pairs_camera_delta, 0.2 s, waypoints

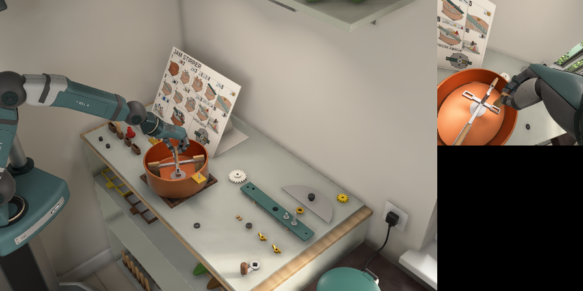R -142 11 1680, 2 64 76, 99 -11 7, 4, tips 15 36 124, 24 54 126, 6 56 125. Base. Camera 1270, -4 -77 -64

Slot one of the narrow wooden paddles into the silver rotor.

position x=-1 y=+19 z=+5 rotation rx=+0.2 ry=-0.2 rz=+0.0 grip=-4 thumb thumb_x=+4 thumb_y=+21 thumb_z=-8 index index_x=-3 index_y=-13 index_z=-6 middle middle_x=-1 middle_y=-10 middle_z=-4 | base forward=+0 left=+0 turn_left=+0.0
